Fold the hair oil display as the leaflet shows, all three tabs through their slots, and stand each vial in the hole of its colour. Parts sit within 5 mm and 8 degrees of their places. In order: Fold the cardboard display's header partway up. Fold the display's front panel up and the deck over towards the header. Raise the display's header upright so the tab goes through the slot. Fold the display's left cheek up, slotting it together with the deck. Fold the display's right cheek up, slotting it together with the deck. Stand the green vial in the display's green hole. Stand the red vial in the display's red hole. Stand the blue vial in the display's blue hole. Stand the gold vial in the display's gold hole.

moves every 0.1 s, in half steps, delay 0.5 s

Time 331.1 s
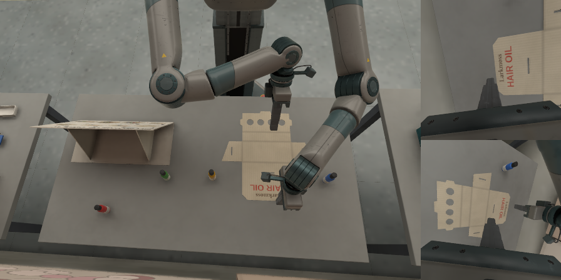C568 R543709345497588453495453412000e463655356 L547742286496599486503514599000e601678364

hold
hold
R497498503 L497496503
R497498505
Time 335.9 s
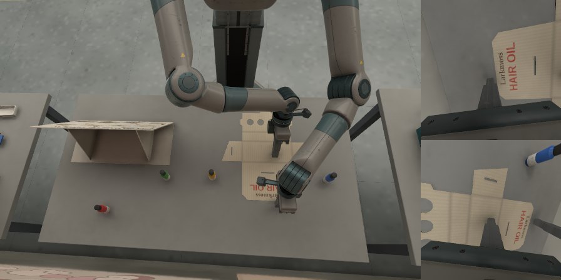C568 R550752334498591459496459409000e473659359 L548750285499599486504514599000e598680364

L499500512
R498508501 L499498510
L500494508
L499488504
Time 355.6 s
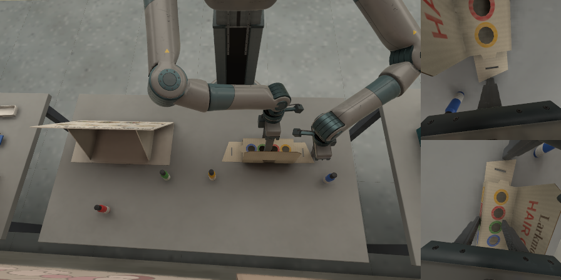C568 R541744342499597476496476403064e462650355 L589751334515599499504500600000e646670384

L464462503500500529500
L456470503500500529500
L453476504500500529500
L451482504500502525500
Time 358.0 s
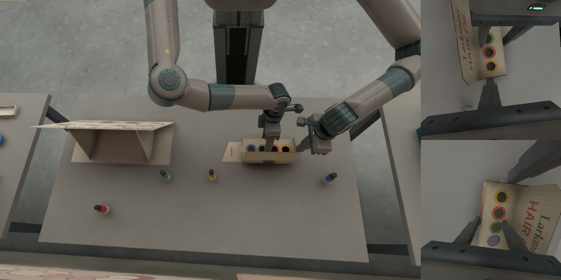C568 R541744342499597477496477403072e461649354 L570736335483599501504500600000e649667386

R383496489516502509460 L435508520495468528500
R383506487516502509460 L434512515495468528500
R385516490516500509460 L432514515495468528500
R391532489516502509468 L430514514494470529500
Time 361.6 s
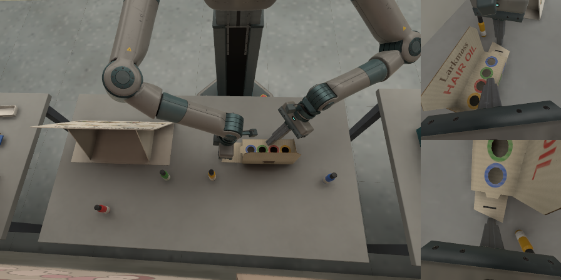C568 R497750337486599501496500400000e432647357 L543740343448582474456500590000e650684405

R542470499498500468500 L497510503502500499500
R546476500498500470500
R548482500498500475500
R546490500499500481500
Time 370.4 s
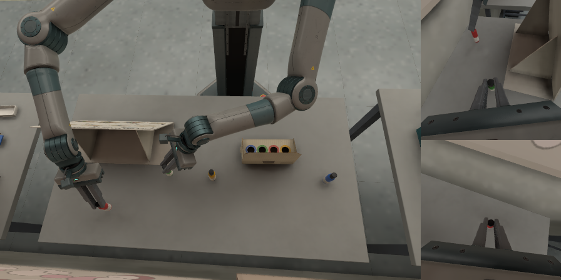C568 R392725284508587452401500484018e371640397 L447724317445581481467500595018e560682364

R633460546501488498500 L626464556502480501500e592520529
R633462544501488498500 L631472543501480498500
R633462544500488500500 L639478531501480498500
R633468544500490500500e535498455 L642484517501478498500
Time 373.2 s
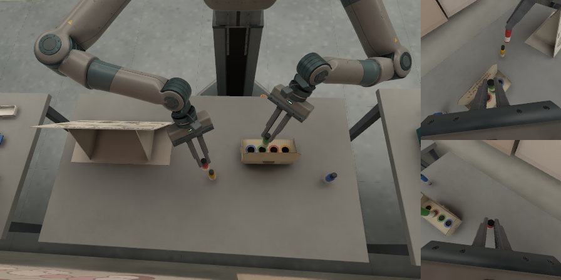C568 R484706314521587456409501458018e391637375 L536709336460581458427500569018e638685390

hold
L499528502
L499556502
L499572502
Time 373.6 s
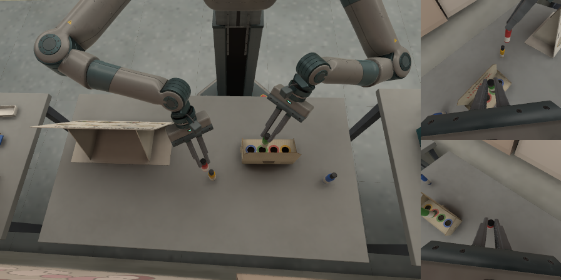C568 R483706314521587456409501458018e391637376 L536709336460581458427500569018e637685390

L501564502
L501546502
L499534502
L499524502
L499518504
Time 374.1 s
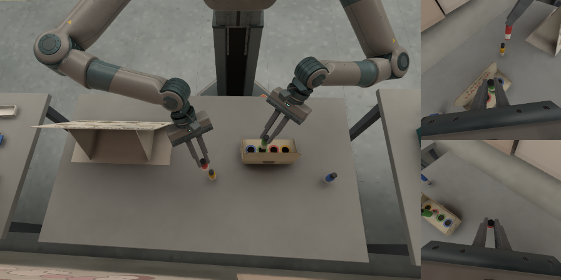C568 R483706314521587456409501458018e390637376 L536714336460581458427500569018e638687392

hold
L499504502
hold
hold
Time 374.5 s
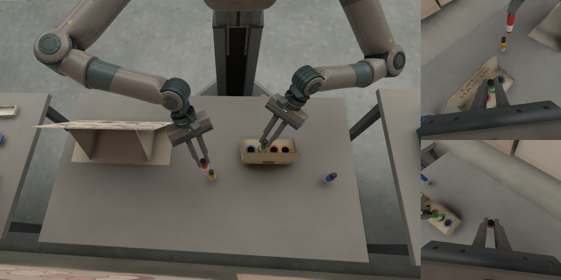C568 R483706314521587456409501458018e390637376 L536723336460581458427500569018e638691397

hold
R510496511499498502500 L501514502
R520494520 L501530502
R530492527500496500500 L501542502
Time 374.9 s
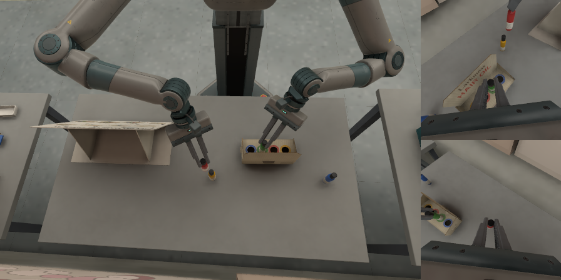C568 R483706314521587456409501458018e390637376 L536725336460581458427500569018e638692398

R537490533500496500500 L501540502e499508512
R542488536500496500500 L499530502
R547486542500494500500e526496480 L499520502
R553486543500494500500e529494477 L499512504
R556486546500494500500
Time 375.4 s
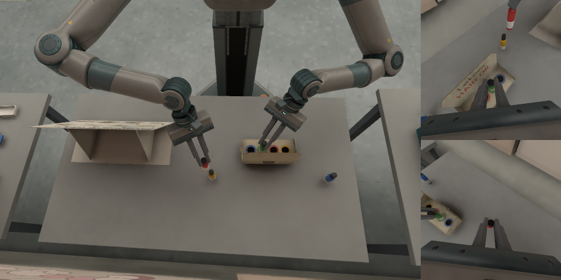C568 R484706315521587456409500458018e391637375 L536727336460581458427500569018e638692399

R558486545500494500500
R559486543500494500500 L499500502500500500513
R560486537500494500500 L499498502
R561488535500494500500 L499496502
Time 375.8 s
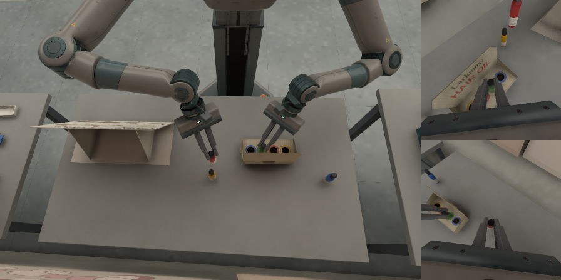C568 R491704321522587457411500455018e395637373 L536733336460581458427500569018e638694401

R564488532 L499486502
R565490530500494500500e558500470 L503476503500498500500
R567492526499494498500e559502472 L518458509500492500500
R569496523498494499500e559504472 L541446517501484498500
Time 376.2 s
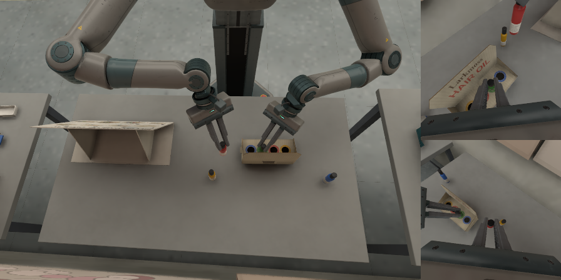C568 R501702328523587457412500452018e401637368 L536734336460581458427500569023e638694401

R570498519500494500500e565506474 L577450521501476498500
R571500515500494500500e569506475 L611464519501470498521
R570504510e566508478 L633482515502466499500
R571508507500496500500 L642492505502466499500
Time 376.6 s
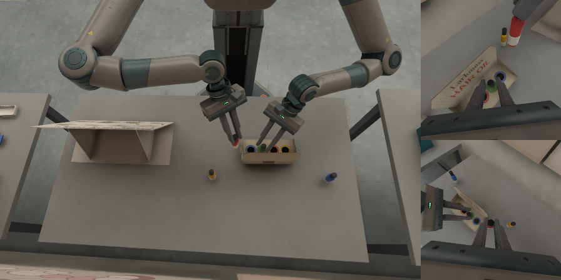C568 R512701333525587458414500449018e410638363 L536733336460581458427500568031e638693401

R567512504500496500500 L640496486502464499500
R566516501501494498500 L636500464502464499500
R565520499499494498500 L624500438501464498500
R561522498499494498500 L612500416501464498500e521468497
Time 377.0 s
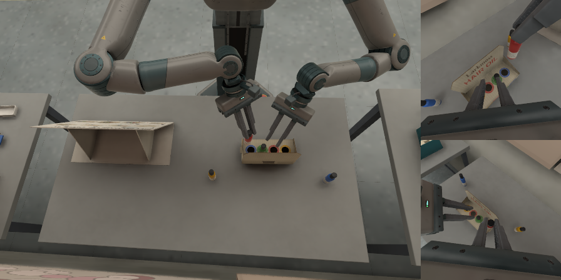C568 R523701336526587459416500446018e421638358 L547725339466582454419500559033e645689404

R552520497 L599502402501466498500
R542518497500496500500 L590500398501468498500
R533516499 L569500411501474498500
R525514500500498500500 L549498434501480498500
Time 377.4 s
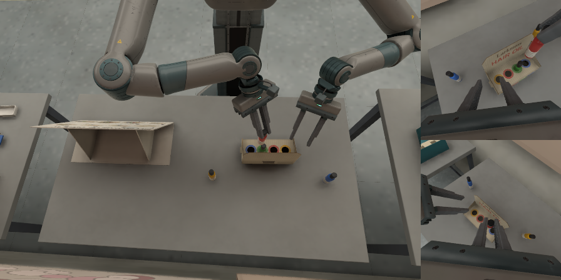C568 R537703337527587460417500444018e435641355 L574724336478583449408499539052e660679416

Re517502498 L526498464
R505502503
hold
hold
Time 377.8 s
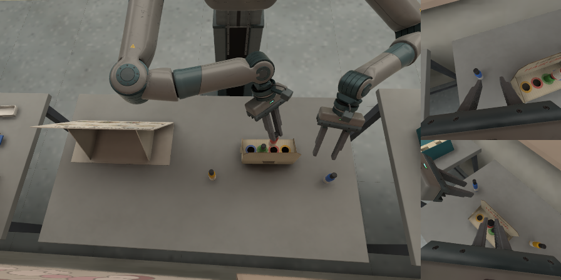C568 R545707336529587460419500442018e441644354 L589725321487583446402499522052e661676413

hold
hold
hold
hold
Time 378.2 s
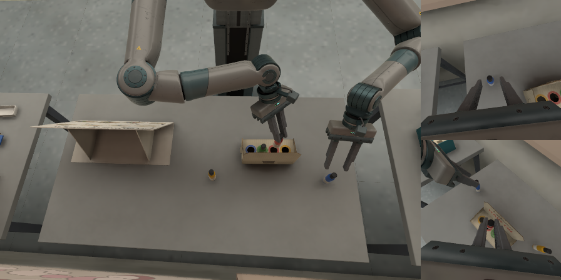C568 R549709336529587461419500441018e445645354 L596725312492584446401500514052e659676410

hold
R495496503 L497496503
hold
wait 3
R499528502 L498516491
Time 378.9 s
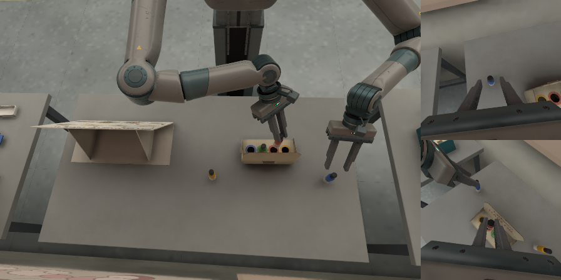C568 R549709336529587461419500441018e445644354 L596725312493584446401500514052e659676410

R499556504 L499534481500500500492
R497572503 L498544477
R497564503 L496540476500500500495
R498546501 L496530482
R499532504e503518505 L497518489
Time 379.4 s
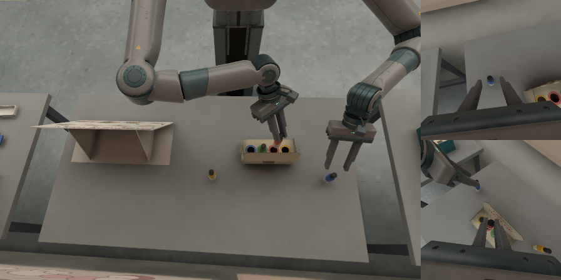C568 R549709336529587461419500441018e444644354 L596725312493584445401500514052e659676410

R499522504e503510503 L497508495
R497518503 L499502498
R498512501
L498498501500500500473
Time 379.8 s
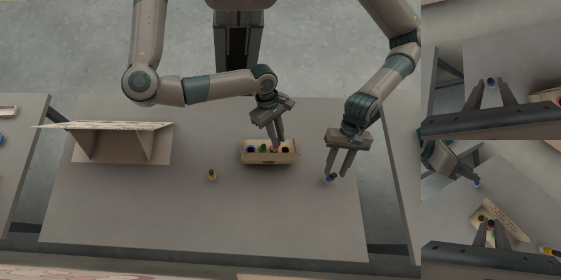C568 R548721336529587461419500441018e445653356 L596733308493584446401500514040e656680409

L498496501
hold
hold
hold
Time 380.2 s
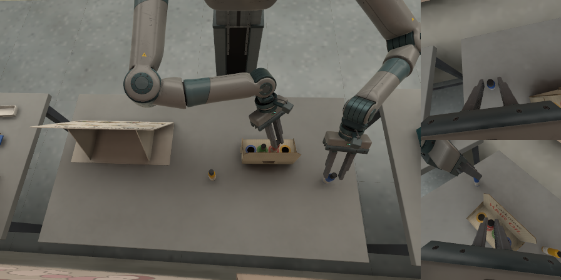C568 R549724336529587461419500441018e445654357 L596734307493584446401500514040e655681409

L499496504498500499493
L499496504498500499504
hold
L498496501
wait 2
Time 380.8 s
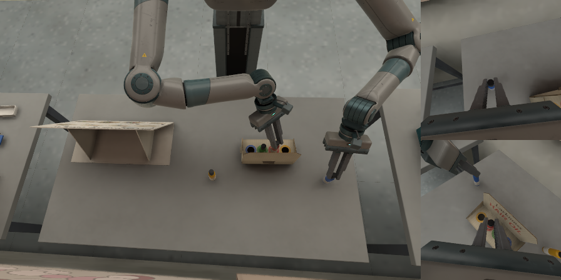C568 R549725336529587461419500441018e445655357 L595734307493584446401500514018e655681408

hold
R497514503
R497530503
R497542503
R498538501
R498530501
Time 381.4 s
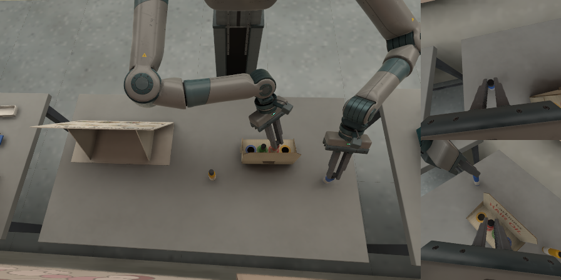C568 R549725336529587461419500441018e445655357 L595734307493583445401500514018e655681409

R499520502 L499496502
R499512502 L499488502
L497476503
L485454508500504500500
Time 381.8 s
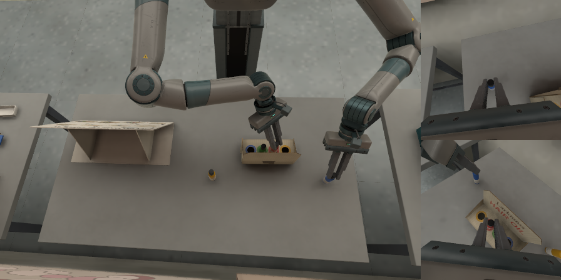C568 R549729336529587461419500441018e445657358 L595734307493583445401500514018e655681409

R497500503500500500513 L470432513500508500500
R497498503 L454408517501512498500
R497496503 L440392521501514498500
R498486501 L434386524500516500500
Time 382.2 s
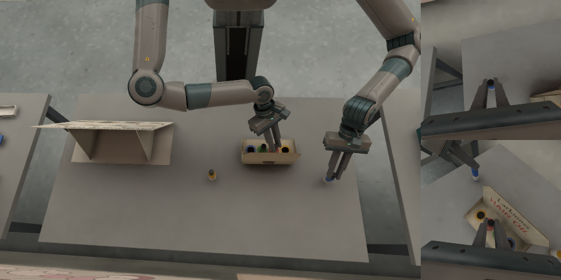C568 R549734336529587461419500441018e445661359 L596734307493583445401500514018e655681409

R495474503 L427386526502516501500
R483454510498508499500e492476492 L422390529502514501500e476474436
R464436517496518499500e479474492 L415396533500514500500
R430426521494528498500e458470495 L407406539500514500500
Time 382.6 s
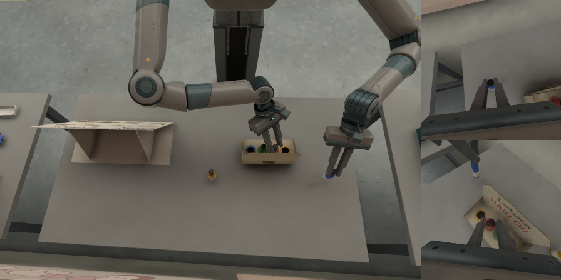C568 R549734336529587461419500441031e445661359 L592724308491583445401500517018e656678406

R402428519494532498521 L399418545500512500500
R377442511494536498500 L392438554500512500500
R363460501494538498500 L386460561500510500500
R359482485494538498500e402496527 L385486566500510500500e433502441
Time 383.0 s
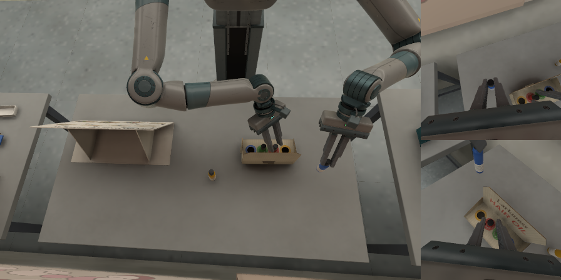C568 R548731336529587460419500442031e444659358 L580705312486584447403500526018e653674397

R360502473494538500500e404500534 L386510569500510500500e440492445
R367520454494538500500e412504536 L391536566500508500500e444496454
R375532442494540498500e426512538 L395556561502508501500
R383536427494540498500 L398572547502508501500
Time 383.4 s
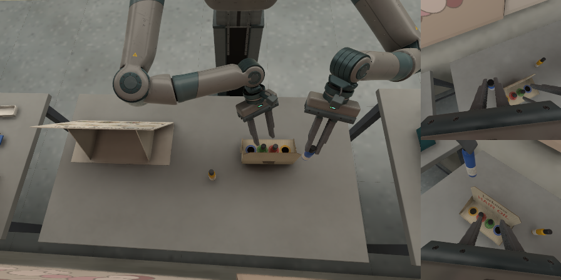C568 R534719339522586453410500457052e435655359 L564691319482584448405501533018e645672385

R390536423494538498500 L406578535
R408526434494532500500 L424570521499506502500
R432514453496524501500 L445554510
R461504475 L469530506
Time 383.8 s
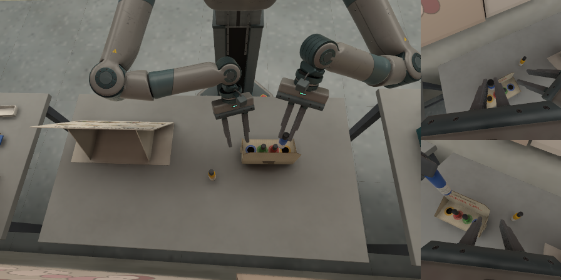C568 R510718335512584447402499478052e418655364 L545692330480583448407501538018e634672376

L489514503
R496498499500502500500 L497502503500500500500
hold
hold
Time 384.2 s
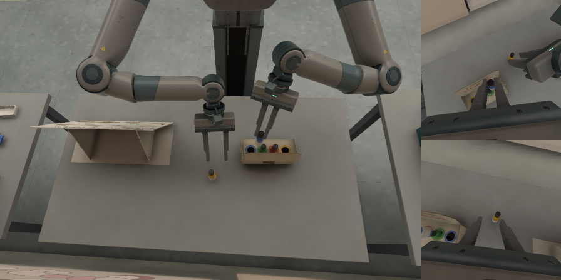C568 R492724322500582443400500500052e408657370 L529704336478584450409501541018e621681374

hold
R499498502
hold
hold
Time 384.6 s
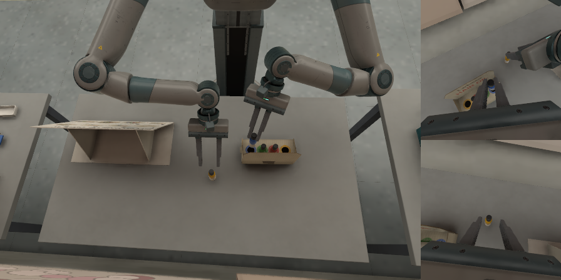C568 R487725318496582442400500506052e406658371 L525709336477583450409500542018e619684375

hold
hold
R503498503 L502498501
hold
hold
L501498502
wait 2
R503516488 L499528502
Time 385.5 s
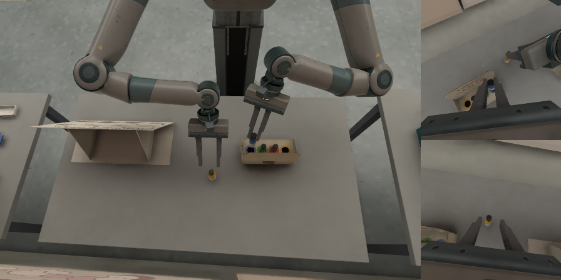C568 R487725318496582442400500506052e406658371 L525709336477584450409500542018e619684374

R506534477500500500492e516512496 L499556502
R506544471e518516496 L501572502
R503540474498500499496e515514498 L502564501
R501530482 L501546502
R499520489 L501532504
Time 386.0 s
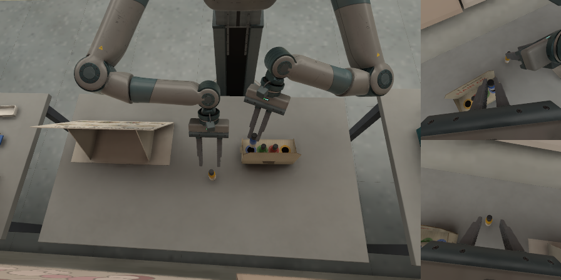C568 R487726318496582442400500506052e407658371 L525709336477584450409500542018e619684375

R500510494500500500500 L499522504
R501504498 L499518502
hold
R499498502500500500473 L499506502
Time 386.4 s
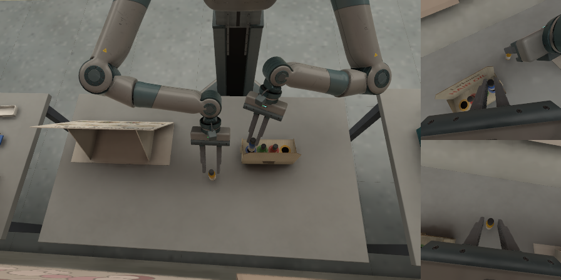C568 R488732313496582442400500506040e409660371 L525720336477584450409500542018e620688379

hold
R499496502
hold
hold
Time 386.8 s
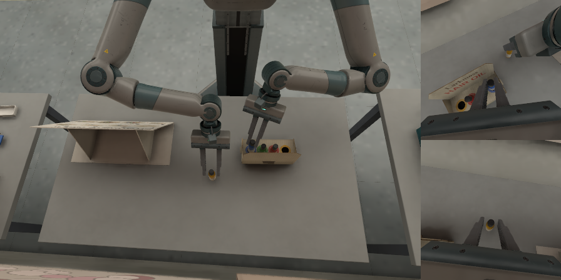C568 R488734312496582442400500506040e410661371 L525724336477584450409500542018e621690382

R499496502500500500494
hold
hold
hold
L501514502
